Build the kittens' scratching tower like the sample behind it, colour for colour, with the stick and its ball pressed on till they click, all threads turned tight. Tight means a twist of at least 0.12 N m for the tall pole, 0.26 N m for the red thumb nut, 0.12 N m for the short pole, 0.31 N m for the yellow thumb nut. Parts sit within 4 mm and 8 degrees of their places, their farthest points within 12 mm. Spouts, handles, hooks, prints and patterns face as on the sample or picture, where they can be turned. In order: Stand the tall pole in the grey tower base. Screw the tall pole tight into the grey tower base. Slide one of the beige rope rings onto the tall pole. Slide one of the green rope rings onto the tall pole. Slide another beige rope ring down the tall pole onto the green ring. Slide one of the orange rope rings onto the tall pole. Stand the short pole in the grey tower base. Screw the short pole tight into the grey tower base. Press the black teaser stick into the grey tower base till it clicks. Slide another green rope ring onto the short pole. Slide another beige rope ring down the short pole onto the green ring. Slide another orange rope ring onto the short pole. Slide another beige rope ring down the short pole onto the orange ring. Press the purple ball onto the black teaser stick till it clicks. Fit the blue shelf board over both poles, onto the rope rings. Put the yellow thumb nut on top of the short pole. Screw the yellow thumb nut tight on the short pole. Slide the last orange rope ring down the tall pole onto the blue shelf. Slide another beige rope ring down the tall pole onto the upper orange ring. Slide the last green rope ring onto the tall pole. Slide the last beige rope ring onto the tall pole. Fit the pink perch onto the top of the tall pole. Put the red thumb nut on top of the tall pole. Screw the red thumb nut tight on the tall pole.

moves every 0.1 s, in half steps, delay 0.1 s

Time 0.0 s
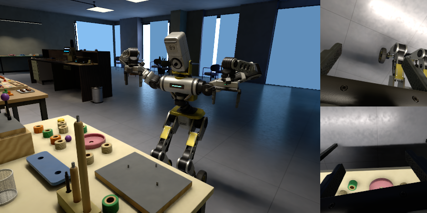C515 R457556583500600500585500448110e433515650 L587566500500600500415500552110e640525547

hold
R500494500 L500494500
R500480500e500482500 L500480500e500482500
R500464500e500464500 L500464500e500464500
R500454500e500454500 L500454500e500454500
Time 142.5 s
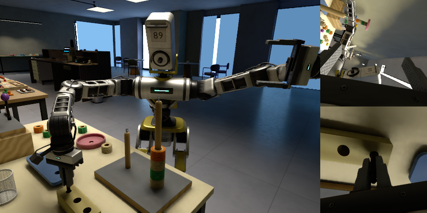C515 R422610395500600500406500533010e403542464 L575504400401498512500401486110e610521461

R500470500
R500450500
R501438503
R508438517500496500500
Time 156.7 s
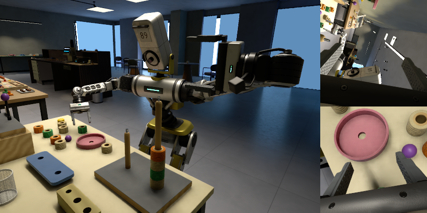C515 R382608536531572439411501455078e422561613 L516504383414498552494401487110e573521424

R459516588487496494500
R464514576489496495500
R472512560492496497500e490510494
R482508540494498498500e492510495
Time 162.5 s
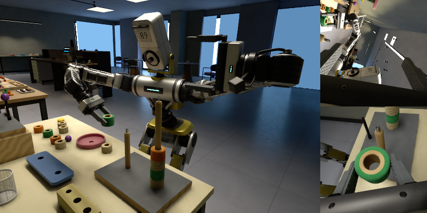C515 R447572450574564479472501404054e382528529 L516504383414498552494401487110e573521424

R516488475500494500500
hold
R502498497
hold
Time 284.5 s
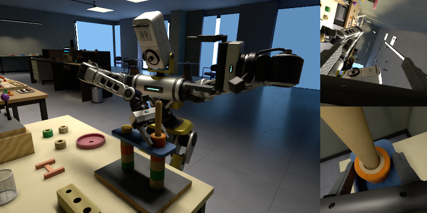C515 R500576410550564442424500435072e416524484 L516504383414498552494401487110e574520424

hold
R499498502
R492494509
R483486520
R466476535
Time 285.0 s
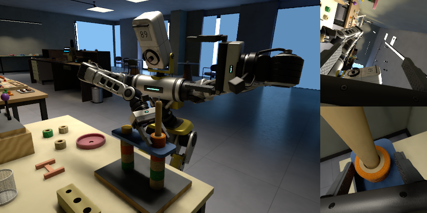C515 R499575411550564442424500435072e415524485 L516504383414498552494401487110e574520424

R448466548
R432462552500502500500e439472563
R422464552500504500500
R411466550500506500500
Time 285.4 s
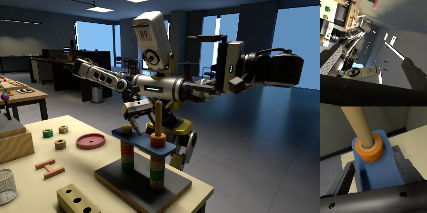C515 R489569420549564441423500436072e405519494 L516504383415498552494401487110e574520424

R405466549500508500500
R402468547502508501500
R404468548502508501500e449504596
R406476552500508500500e454510599
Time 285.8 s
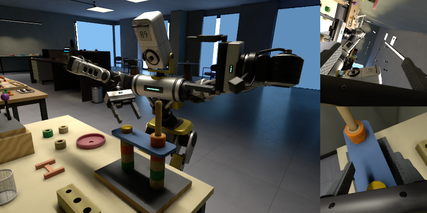C515 R467560432546564438420500441072e388519518 L516504383414498552494401487110e574520424

R409484554500508500500
R412492558502508501500
R414500562502508501506
R417508564500508500500
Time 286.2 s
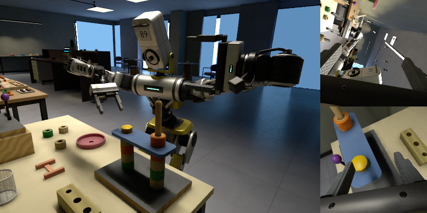C515 R447557444542564436416500446072e381525540 L516504383415498552494401487110e574520424

R420518567500508500500
R425526571502508501500
R427532574502508501500
R429538576502506501500
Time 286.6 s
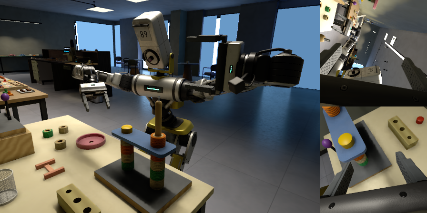C515 R431561459538564433413500451078e380537564 L516504383415498552494401487110e574520424

R429542578500506500500
R429542578500508500500
R429542578502508501500e555550596
R430542577503508499500e558552584
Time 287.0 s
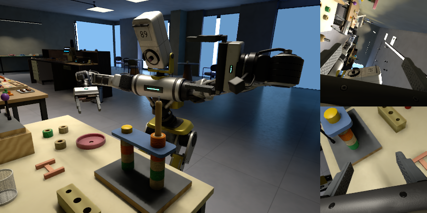C515 R415570476534564431410500456078e390548587 L516504383415498552494401487110e574520424

R430540577500508500500
R429542578500508500500
R431542579502508501500
R429542578502508501500e558530544
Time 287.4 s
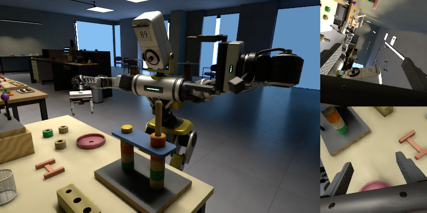C515 R402578490531564429408500460078e400556599 L516504383415498552494401487110e574520424

R429542578502508501500e553528536
R429542578500508500500e545522526
R429542578502508501500e538516522
R429542578502508501500e528514513
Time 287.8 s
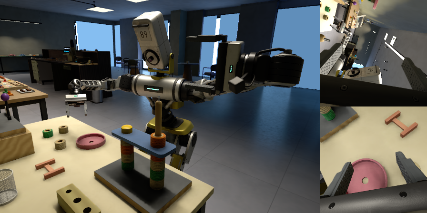C515 R387587508526564428406500466078e412561607 L516504383415498552494401487110e574520424

R432542578502508501500e519512507
R432542578500508500500e512512503
R429540578500508500500e503508499
R429540578502508501500e495504497
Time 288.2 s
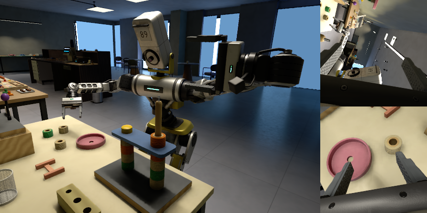C515 R372596525522564426404500472078e417564609 L516504383414498552494401487110e574520424

R430542577502508501500e488502493
R430542577500508500500e481502488
R433540576500508500500e475502484
R441534567502506501500e471500482
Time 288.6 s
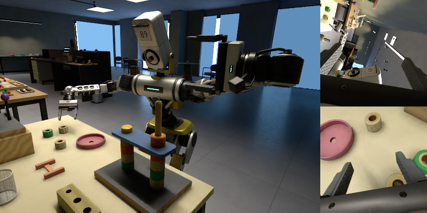C515 R357604541518564425403500477078e415565607 L516504383414498552494401487110e574520424

R452528553502506501500e473498483
R466520535e481498485
R479512522e486500489
R489504510502502501500
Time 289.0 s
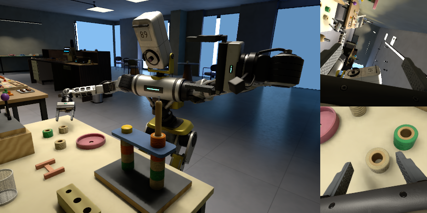C515 R346611553515564424402500481078e409565604 L516504383414498552494401487110e574520424

hold
hold
hold
hold
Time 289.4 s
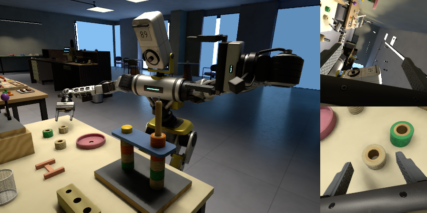C515 R345611555514564425402500482078e408565603 L516504383414498552494401487110e574520424

R502512494
R504524486
R506536475
R508544469
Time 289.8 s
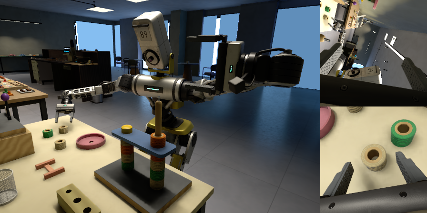C515 R346615552514564425402500482078e408566603 L516504383414498552494401487110e574520424

R508544469
R505538473
R503528481
R503520488
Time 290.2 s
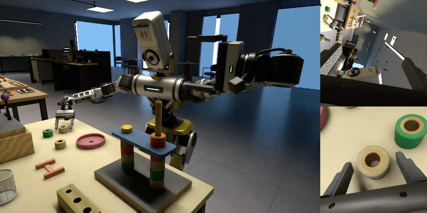C515 R347624546514564425402500482078e408569601 L516504383414498552494401487110e574520424

R502510494
hold
hold
R500500500501500498460
R500500500501500498460
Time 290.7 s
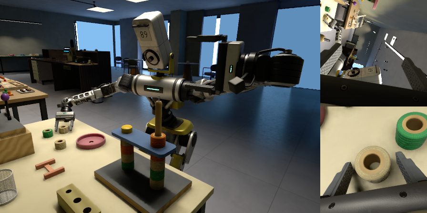C515 R347625545514564425402500482078e407569601 L516504383414498552494401487110e574520424

R500500500500500500460
R500500500500500500490
R500500500500500500490
R500500500500500500490
hold
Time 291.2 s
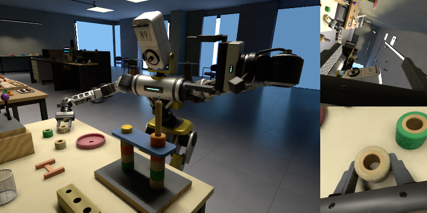C515 R347625545514565425402500482054e407569600 L516504383414498552494401487110e574520424

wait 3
R500486500
R503470499
R511450490e515492514
R524436480498498499500
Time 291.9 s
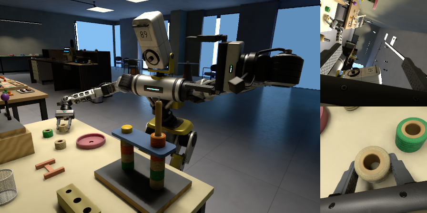C515 R348619544514565425402500482054e409568602 L516504383414498552494401487110e574520424

R542432463498494499500
R558436449498492499500
R568438441500492500500e528496520
R572440439500492500500
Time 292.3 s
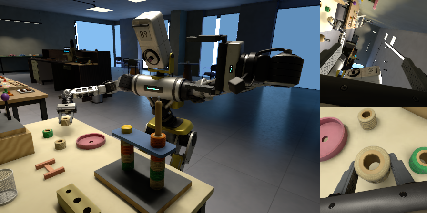C515 R358607536517564426402500478054e413565606 L516504383414498552494401487110e574520424

R573440437498492499500
R574440435498492499500
R574442435498490499500e501492503
R573442437498490499500e496496500
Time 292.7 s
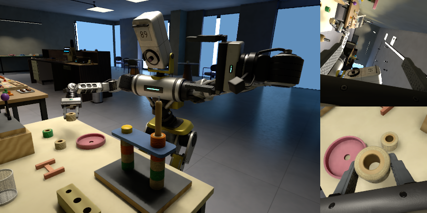C515 R375593521522565427404500472054e417563609 L516504383414498552494401487110e574520424

R571440436498492499500e485492493
R571440436500492500500e478488491
R573440437500492500500e468486482
R573442437498492499500e463484479
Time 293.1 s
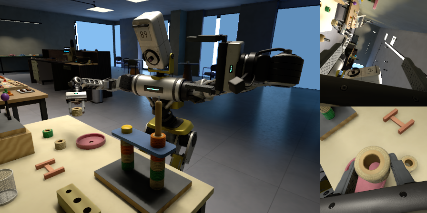C515 R389582509526565428406500467054e414561608 L516504383414498552494401487110e574520424

R573442437498492499500e456482472
R573442437498490499500
R573442437498490499500
R574446435500492500500
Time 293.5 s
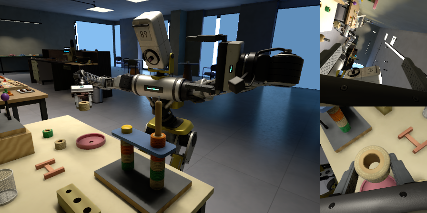C515 R407568493531564430409500460054e401555599 L516504383414498552494401487110e574520424

R574448435500492500500
R575450434498492499500
R578452433498492499500
R578456433498492499500
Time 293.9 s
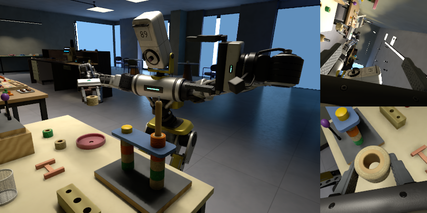C515 R423557479535565432411500454054e387545582 L516504383414498552494401487110e574520424

R578458433498492499500
R579460431498492499500e470434391
R580460430500492500500
R580462430500492500500
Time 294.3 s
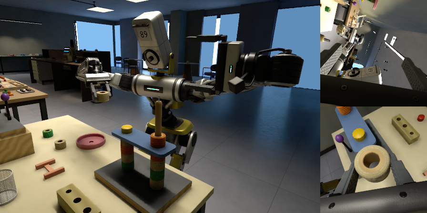C515 R438549466539564434414500449053e381535565 L516504383414498552494401487110e574520424

R579464431498492499500
R580464433498492499500
R582462431500492500500
R580462430499492502500e541444401
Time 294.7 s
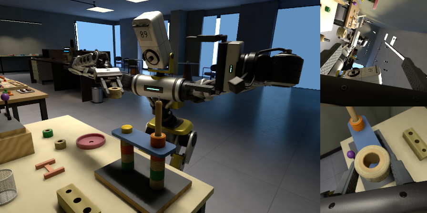C515 R456541451543565437417501444053e382521540 L516504383414498552494401487110e574520424

R579464431498492499500e549450408
R579462431498492499500e554458411
R579462431498492499500
R578464433498492499500
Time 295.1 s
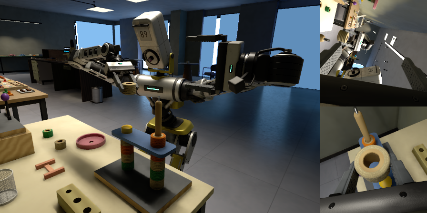C515 R475532435547564440421501439053e395509514 L516504383414498552494401487110e574520424

R565470442498494499500
R552476452500496500500
R535482468500496500500
R522490481
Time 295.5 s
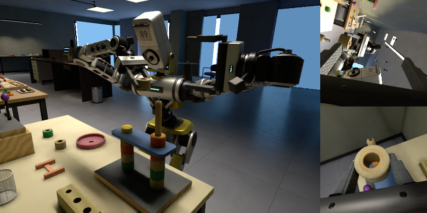C515 R487527425549565442423501436053e404507504 L516504383414498552494401487110e574520424

R508496491
hold
hold
R507498493497500501500
R516498482
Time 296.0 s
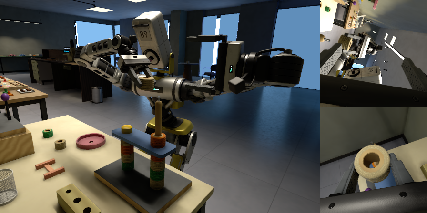C515 R489526423550564442424501435053e407506501 L516504383414498552494401487110e574520424

R527500468497500498500
R537502457495500497500
R540504455495500497500
R538506458495500497500
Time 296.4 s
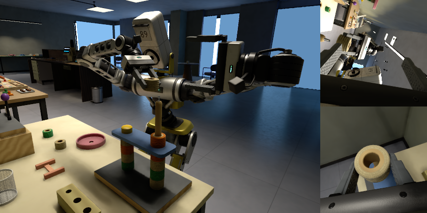C515 R494526417550562440424500435053e413506496 L516504383414498552494401487110e574520424

R525518471
R511530486
R503540495
R501548498e494510498
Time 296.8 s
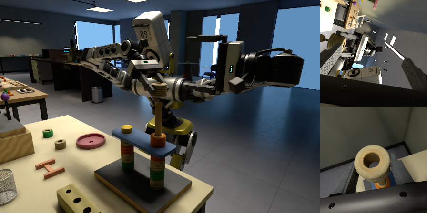C515 R500531410551560439424499435053e418509490 L516504383414498552494401487110e574520424

R498564499e491512499
R499580502
R501594498
R500596500
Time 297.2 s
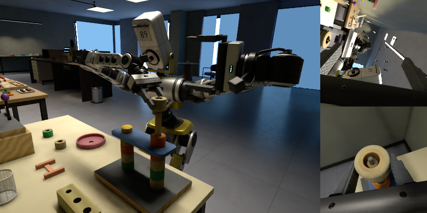C515 R500546410551560439424499435053e416513489 L516504383414498552494401487110e574520424

R498586499
R500568500
R500544500
R500526500
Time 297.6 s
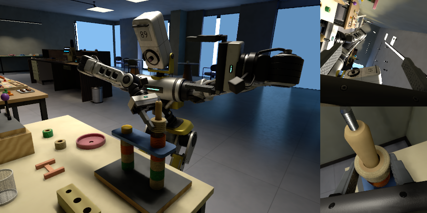C515 R500562410551560439424499435053e416517488 L516504383414498552494401487110e574520424

R500510500
hold
hold
hold
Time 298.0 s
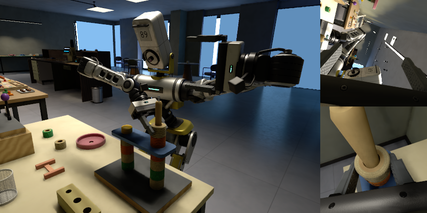C515 R500565410551560439424499435053e416518487 L516504383414498552494401487110e574520424

R498500499500500500519
hold
hold
hold
R497496505
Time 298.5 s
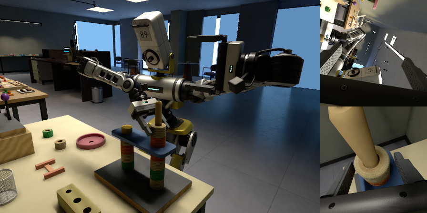C515 R500565410551560439424499435072e416518487 L516504383414498552494401487110e574520424

R490492512
R477484526e475484524
R460476541e460476541
R444478552500502500500
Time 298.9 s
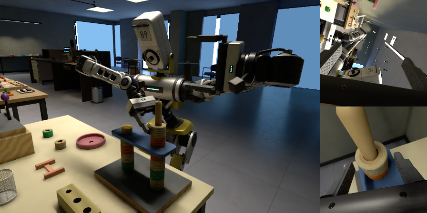C515 R496563414551560439424499435072e413517489 L516504383414498552494401487110e574520424

R430488555500506500500
R416500554500508500500
R408508553502510501500e436504578
R406514552502512501500e440506583
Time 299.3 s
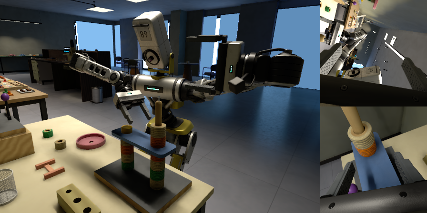C515 R480561425548560436421499439072e400514503 L516504383414498552494401487110e574520424

R404516551502514501500e444512588
R402516550502514501500e447522592
R402516550502512501500e454528596
R404516551502512501500e459530602
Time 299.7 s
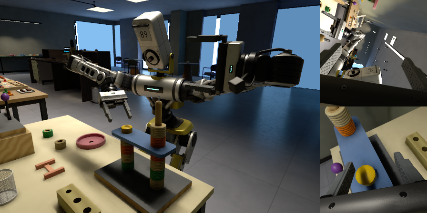C515 R456564438541561432415499448072e385519527 L516504383415498552494401487110e574520424

R404514551502512501500e468536603
R403516552502512501500e478540607
R403516552500512500500e487546607
R404514551500514500500
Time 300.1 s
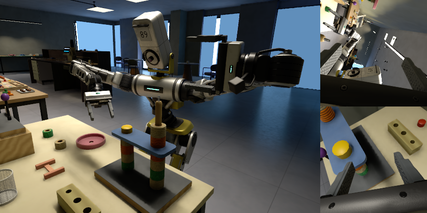C515 R438567448535561429411499455072e380525544 L516504383414498552494401487110e574520424

R404516551502514501500
R403518552503512499500
R406518554502512501500
R410522557502512501500
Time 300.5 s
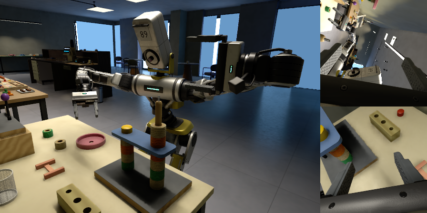C515 R417571459529561426407500464072e381537566 L516504383414498552494401487110e574520424

R412524558502512501500
R414526562502514501506
R417530564502514501500e542552564
R421532566502512501500
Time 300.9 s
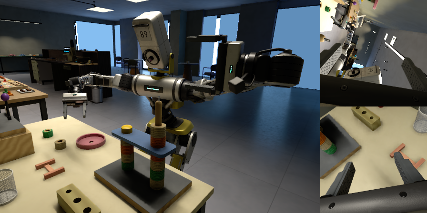C515 R399576472521562424404500473078e388548584 L516504383414498552494401487110e574520424

R422534567502512501500
R425538571502514501500
R425540573500514500500
R425540573501512498500e542532534
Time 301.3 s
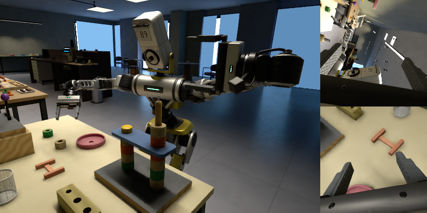C515 R382584487513562423402499482078e398558596 L516504383414498552494401487110e574520424

R426540572503512499500e536530525
R426540572502512501500e530524519
R428540573502514501500e527518517
R428540573502514501500e521516511
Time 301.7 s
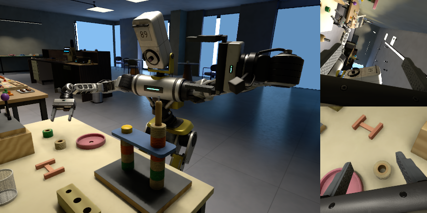C515 R364593505506563422400500493078e407565603 L516504383414498552494401487110e574520424

R428538573502512501500e515512507
R427538574500512500500e508510503
R425540573502514501500e501508498
R426540572503514499500e497510493
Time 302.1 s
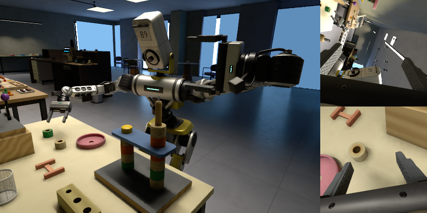C515 R350601519499563422400500501078e409567603 L516504383414498552494401487110e574520424

R429538571503512499500
R435534565502512501500
R446530556502510501500
R460522541500508500500
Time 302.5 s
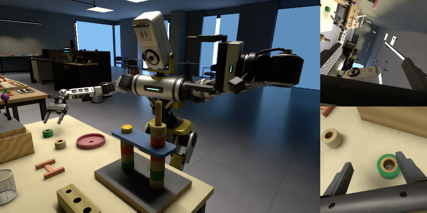C515 R334609535492564423401500510078e407568601 L516504383414498552494401487110e574520424

R471514527500506500500
R484508514
hold
hold
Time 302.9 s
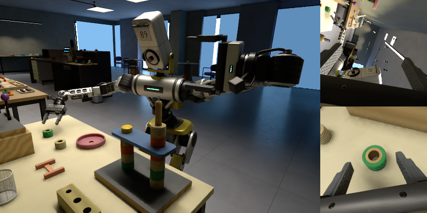C515 R330611539490564424401500513078e405568599 L516504383414498552494401487110e574520424

R500500500
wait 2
R499510494
R499522487e500512493
R499538476
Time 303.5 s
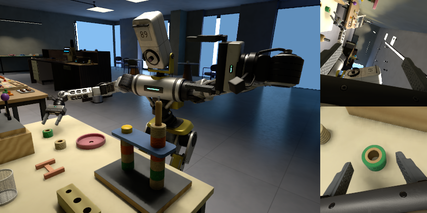C515 R330613538490564424401500513078e405568599 L516504383414498552494401487110e574520424

R499548471
R498544470
R497536475502502501500
R498526480
